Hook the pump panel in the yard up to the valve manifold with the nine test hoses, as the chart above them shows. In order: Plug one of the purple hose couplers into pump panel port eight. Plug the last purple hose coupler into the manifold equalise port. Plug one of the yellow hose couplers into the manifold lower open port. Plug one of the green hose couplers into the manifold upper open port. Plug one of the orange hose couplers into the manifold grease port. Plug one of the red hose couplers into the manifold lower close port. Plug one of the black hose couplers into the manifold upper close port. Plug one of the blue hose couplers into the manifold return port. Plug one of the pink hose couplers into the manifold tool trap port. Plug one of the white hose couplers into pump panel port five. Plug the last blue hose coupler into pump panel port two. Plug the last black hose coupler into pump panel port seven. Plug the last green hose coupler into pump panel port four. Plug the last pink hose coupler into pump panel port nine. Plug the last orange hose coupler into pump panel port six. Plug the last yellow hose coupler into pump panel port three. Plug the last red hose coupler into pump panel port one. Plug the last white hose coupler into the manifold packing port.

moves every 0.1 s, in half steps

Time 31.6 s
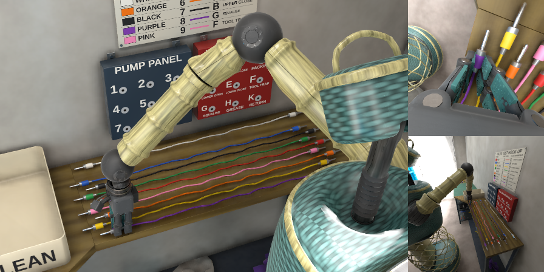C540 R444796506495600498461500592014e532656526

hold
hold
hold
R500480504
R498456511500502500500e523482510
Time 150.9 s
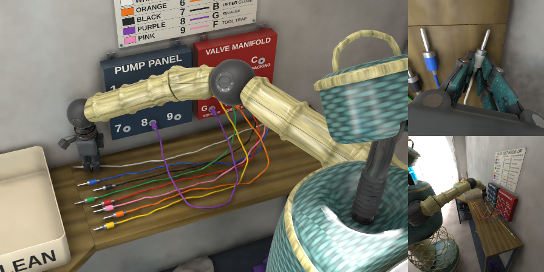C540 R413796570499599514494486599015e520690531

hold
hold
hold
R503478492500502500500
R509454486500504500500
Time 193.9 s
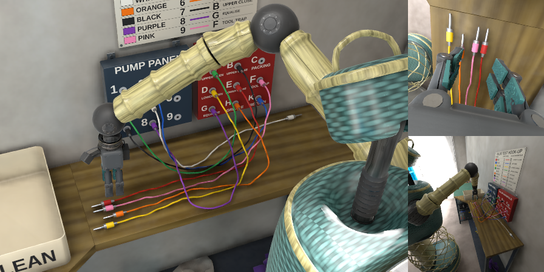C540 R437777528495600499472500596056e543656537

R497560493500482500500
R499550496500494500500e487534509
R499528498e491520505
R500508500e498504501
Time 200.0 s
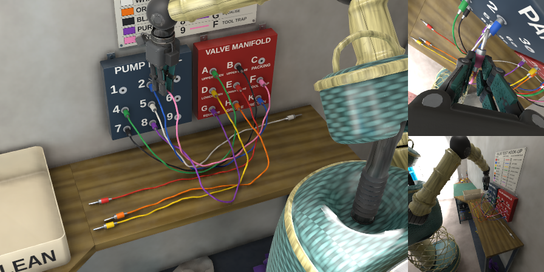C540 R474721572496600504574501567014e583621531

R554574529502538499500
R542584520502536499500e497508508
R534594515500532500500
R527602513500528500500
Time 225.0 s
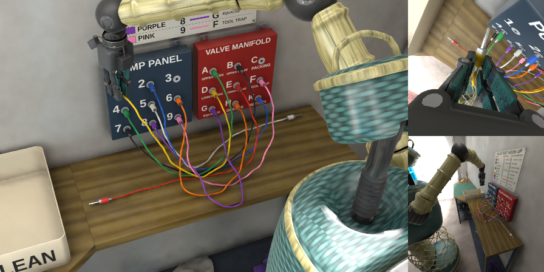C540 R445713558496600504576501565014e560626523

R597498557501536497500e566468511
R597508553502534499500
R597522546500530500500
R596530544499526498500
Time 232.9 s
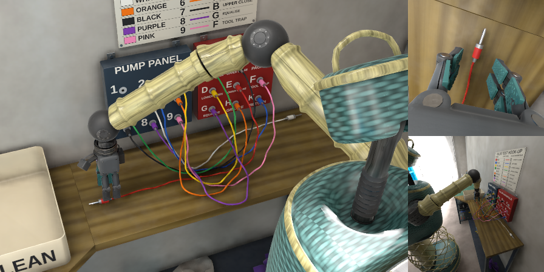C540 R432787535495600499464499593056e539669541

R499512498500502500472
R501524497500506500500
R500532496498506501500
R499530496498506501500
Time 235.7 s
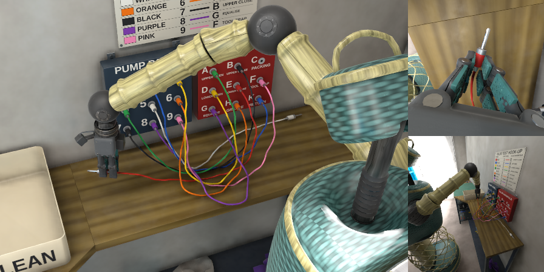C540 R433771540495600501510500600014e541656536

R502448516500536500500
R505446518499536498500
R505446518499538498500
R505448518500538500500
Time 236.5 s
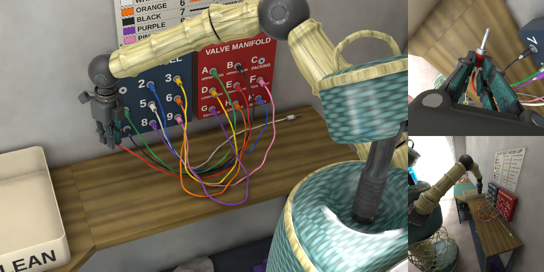C540 R435749548496600503561500579014e546642528

R509450522502536499500e508474482
R509450522502538499500
R511452524499538498500
R514450525500536500500
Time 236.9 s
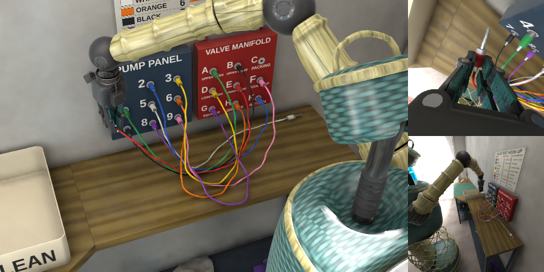C540 R437738553497600504580500559014e548637524

R516452526500536500500
R525450531500534500500
R532454533500530500500
R541474535500520500500e533480507
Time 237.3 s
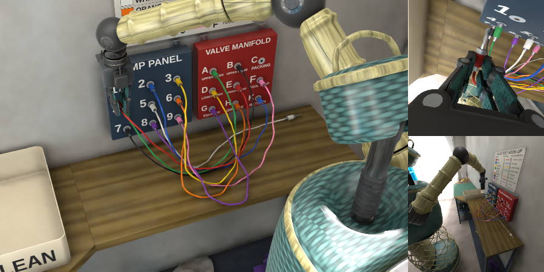C540 R443728560498600505592500539014e552631521

R545500532e533490519
R527512532
R506512528499500498500
R495508515
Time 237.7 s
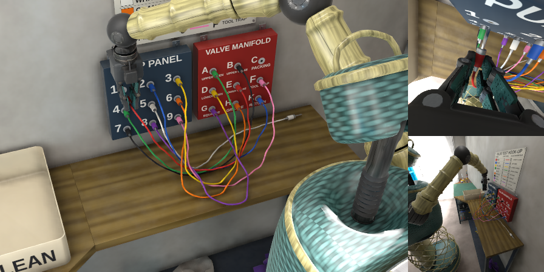C540 R448730566498600504593500537014e556631525

hold
hold
hold
hold
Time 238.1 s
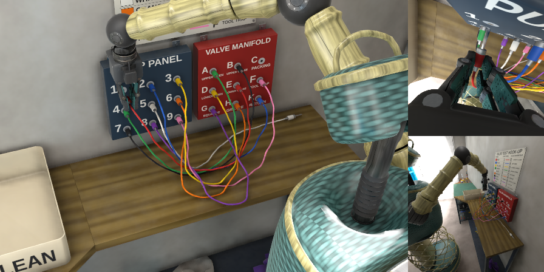C540 R448730566498600504593500537014e555631525

R500500504
R498498507
R495498510
R494498513
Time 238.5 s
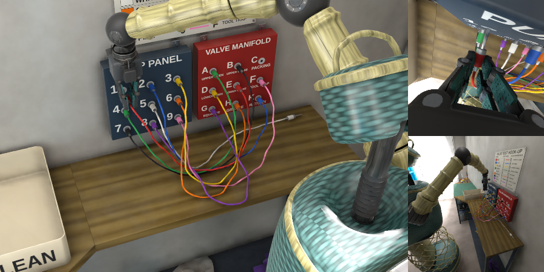C540 R447730568499600504593500537014e555632526

R493500516
R493500516503500501500
R494500513508500503500
R495500515516500507500
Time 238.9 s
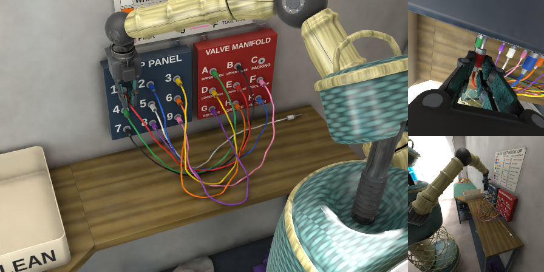C540 R446731570498600507593500537014e554633526

R491500521523500508500
R489498528526500511500
R485498534526500511500
R486498535521500509500
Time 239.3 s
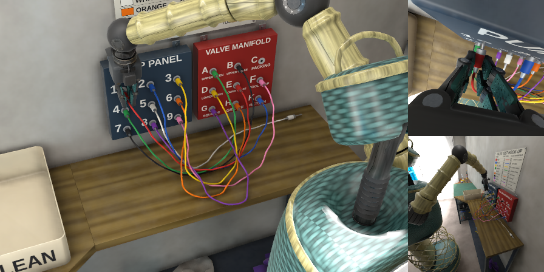C540 R446731572493598519593499537014e553630521

R482498543e496500495
R483498545511498506500e497504503
R485498538e498502501
R489498528
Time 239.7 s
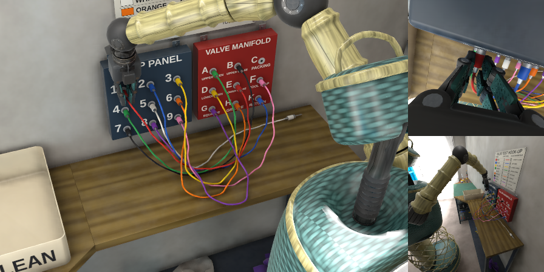C540 R445731574492598520593500537014e552631522

R492496518508500503500
R497496510505500502500
R498496505503500503500
R499496503
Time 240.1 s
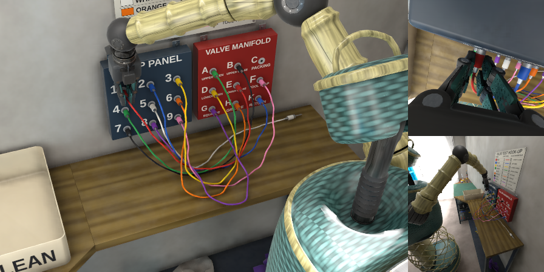C540 R445731574492598520593500537014e553630521

hold
R500496504503500501500
hold
hold
R500496504503500501540
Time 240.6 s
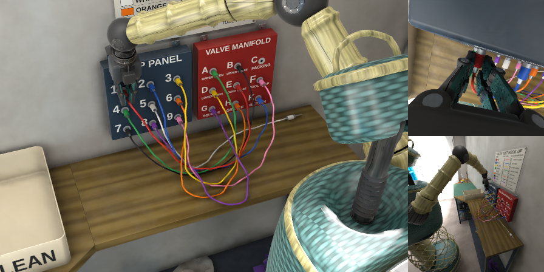C540 R445731574492598520593500537014e553630521

R499496503503500501540
R499496503503500501539
R500500500
R502496499
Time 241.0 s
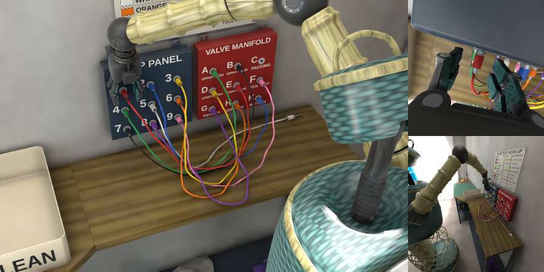C540 R445731575491597521593500537056e553629521

R505480496
R510460492
R525438488500502500500
R544424487500506500500e549456483
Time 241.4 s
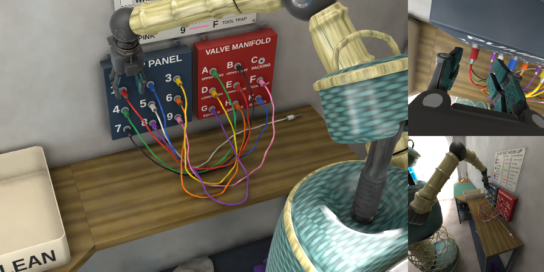C540 R448721573492597522593500536056e557625518

R565424492497512499500e563450485
R580434497496518500500e567450480
R593448503496524500500e571450479
R599464507496528500500e570456482
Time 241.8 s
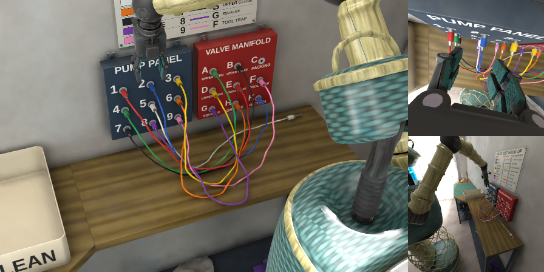C540 R466708573494598520597501522056e571614514

R604474514496530500500e569462484
R606484519495530498500e568468487
R607494521495530498500e565474490
R606500524496530500500e564478493
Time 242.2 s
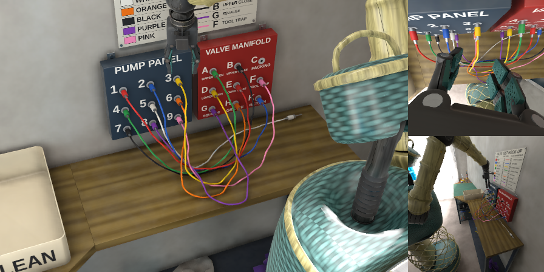C540 R489705577498598518600502500056e586606511

R604506526496528500500
R603510529496528500500
R600518532496530500500
R598522533496530501500e552494506
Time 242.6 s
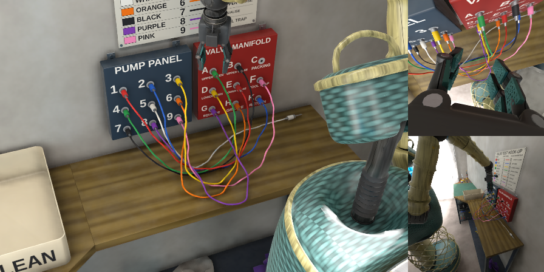C540 R511708583501599515598502478056e599603509

R597526535496528501500
R596528538496528501500
R592534540496528501500
R588538539496528501500e536506516
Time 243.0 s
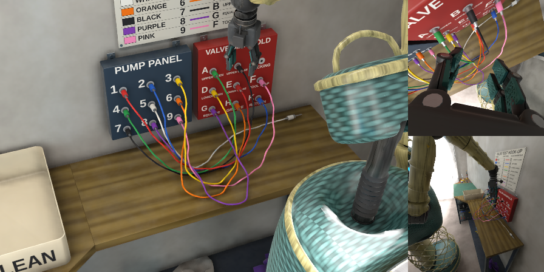C540 R532715591501599512591504458056e609602511

R587542542496530501500e532510522
R586546544496530501500e528512523
R579550545498528501500e521514526
R575554544499528503500
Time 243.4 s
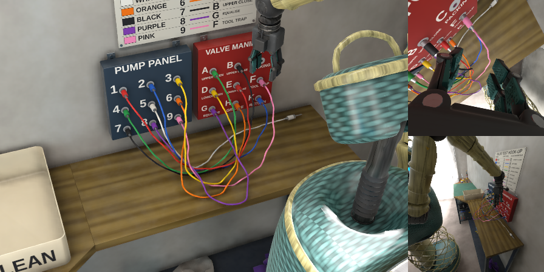C540 R550725601502600509579504439056e616605517

R571560546499528503500
R570564548499528503500
R564568550499528503500e509530546
R557572549499528503500
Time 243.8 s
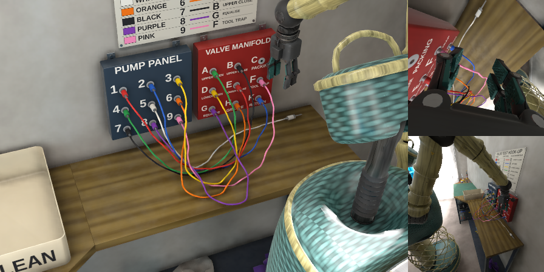C540 R565740612501600507565504424056e618610525

R553578548499528503500
R546582547499528503500
R537586546500528504500e496548557
R530588544500524504500e495552560
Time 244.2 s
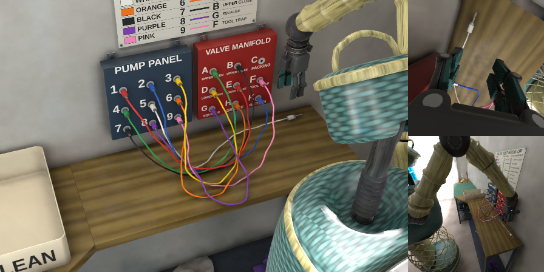C540 R574758622499600505547505412056e618620537

R523592543501518502500e488556558
R514592542503514501500
R507588534
R502576527
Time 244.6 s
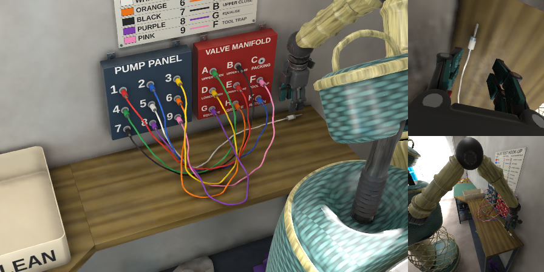C540 R578778630499600505540505408056e615633550

R496560519
R494544513500500500500
R494524507
hold
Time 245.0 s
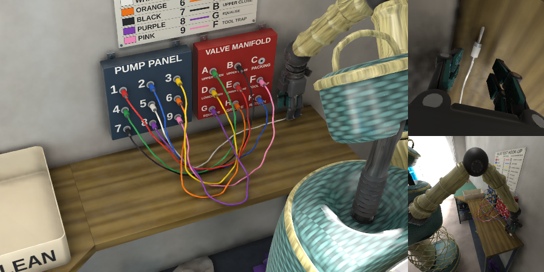C540 R577786633499600505540505408056e612640556

hold
hold
hold
hold
R499512503500500500472
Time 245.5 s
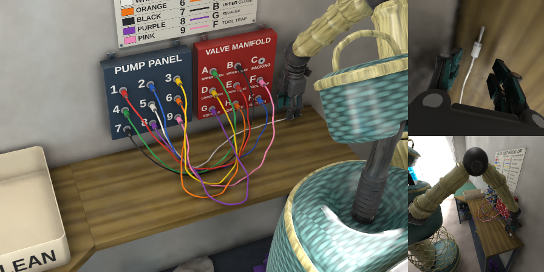C540 R577786633499600505540505408056e612640556

R498524507e501520515
R497530508500502500500e500524517
R498530507
R499524503
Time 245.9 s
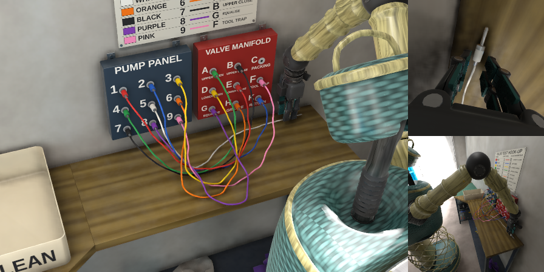C540 R577792635499600505539505408028e611645559

R498522501
R498516501
R500512500
R499506498
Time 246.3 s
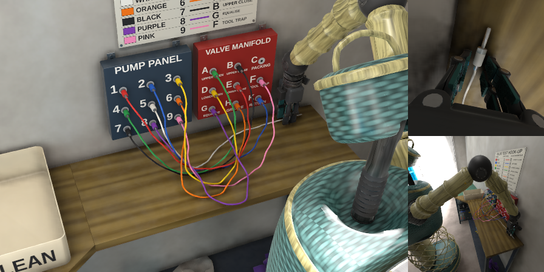C540 R577796635499600505539505408028e610647560

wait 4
R500502500
R500504500
hold
hold
hold
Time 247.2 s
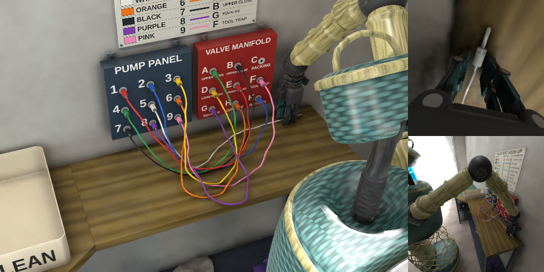C540 R577796635499600505539505408028e611647561

R500500500
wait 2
R499500498502500499472
hold
R500500500500500500500
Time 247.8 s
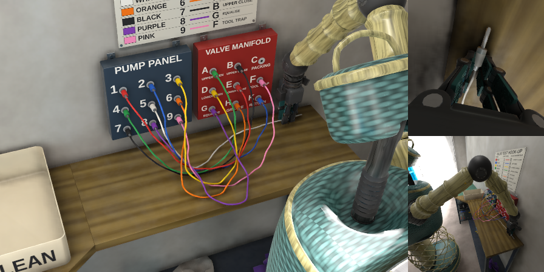C540 R576796635499600505539505408014e610647560

R500500500
hold
hold
R500476494
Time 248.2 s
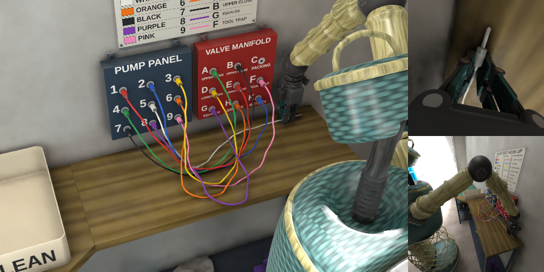C540 R577796635499600505539505408014e610647560

R501452487500496500500
R502434482500484500500
R501432480500472500500
R499438481497466499500e546466476
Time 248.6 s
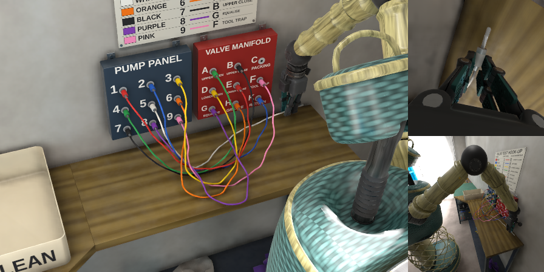C540 R577783631498600505552506415014e615639555

R499444481497464499500e548474479
R497446482497462499500e543474479
R497444480499462498500e541476478
R496444478499462498500e541478478
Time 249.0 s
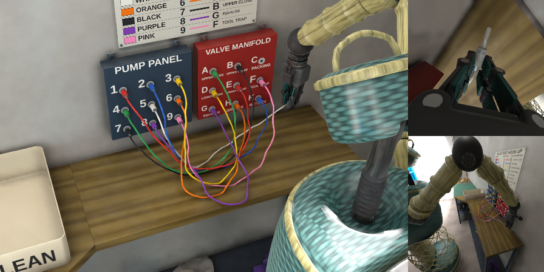C540 R576771627498600504574504433014e624633550

R496446478497462499500e539480479
R495446481497462499500e538480481
R493448481500464500500e538482481
R494446479499464498500
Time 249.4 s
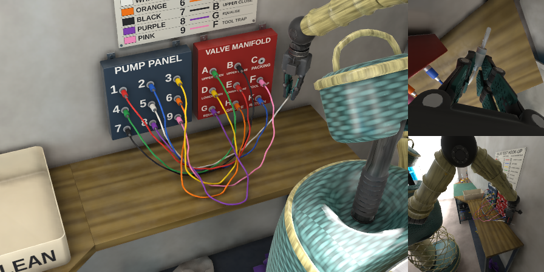C540 R575759622498600503590503456014e633628545

R493446477497462499500
R490446478499462498500
R490448478499462498500
R489448476499462498500
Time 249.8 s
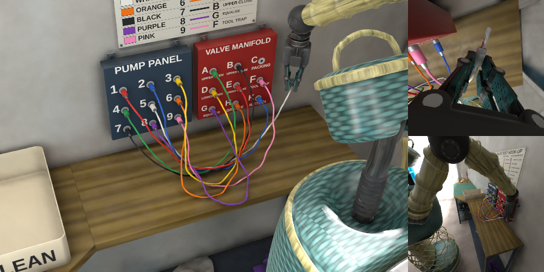C540 R573748618498600502599502483014e639625540

R489448476499462498500e535494484
R487448477499462498500
R485450478499464498500
R480452476499464498500
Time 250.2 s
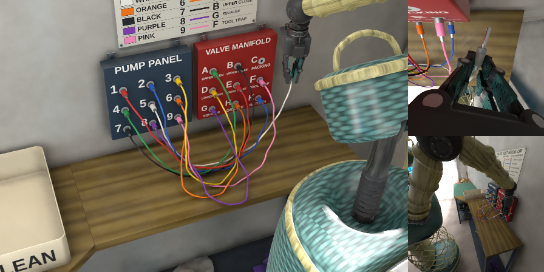C540 R571737613499600501599500511014e645623537

R475452473499462498500
R467450470500464500500
R458458469500468500500e502496495
R448480477499480498500e481500505
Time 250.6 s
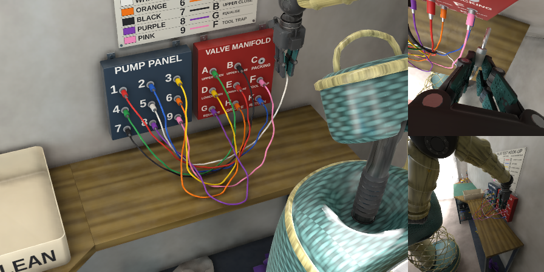C540 R563727607500600502593500536014e647621534

R443504490
R455516506498498501500
R475512518
R492506514
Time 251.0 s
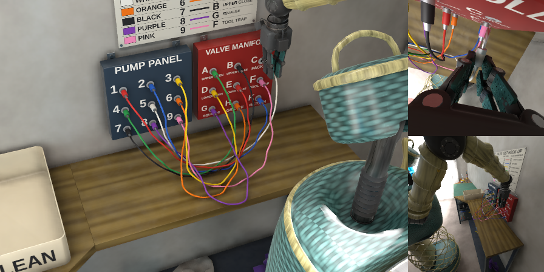C540 R555730608500600501593500538014e640622538

hold
hold
hold
R500498500
